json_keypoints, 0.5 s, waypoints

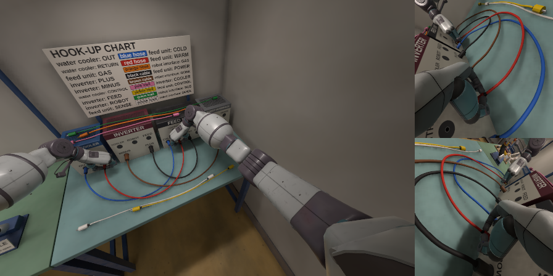R 825 16 44, 30 0 -95, -25 97 -7, 0, tips 26 43 133, 28 72 135, 9 55 79. L 717 432 45, 24 22 -94, -25 96 16, 1, tips 25 -43 133, 27 -71 136, 9 -56 78. Base. Camera 130 -17 736, 70 -15 -69, -21 -98 0
{"right": {"points": [788.4, 15.4, 158.1, 827.0, 6.1, 44.5, 822.1, 25.4, 43.0], "thumb": [26.3, 43.3, 133.0], "index": [28.0, 71.7, 135.0], "middle": [8.8, 55.4, 78.5]}, "left": {"points": [687.7, 405.6, 158.3, 714.4, 442.2, 46.8, 719.4, 422.6, 43.4], "thumb": [24.8, -42.6, 133.3], "index": [26.9, -71.4, 135.6], "middle": [8.7, -55.7, 78.2]}, "base": [0.0, 0.0, 0.000]}

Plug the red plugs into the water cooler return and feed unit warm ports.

{"right": {"points": [790.9, 16.1, 159.8, 829.7, 6.8, 46.2, 824.8, 26.1, 44.7], "thumb": [29.5, 62.1, 123.3], "index": [31.3, 53.3, 123.1], "middle": [8.8, 55.4, 78.4]}, "left": {"points": [689.5, 405.6, 159.2, 716.5, 442.1, 47.7, 721.4, 422.9, 44.4], "thumb": [27.2, -60.6, 124.3], "index": [30.3, -54.3, 124.5], "middle": [8.8, -56.3, 77.5]}, "base": [0.1, 0.1, 0.000]}
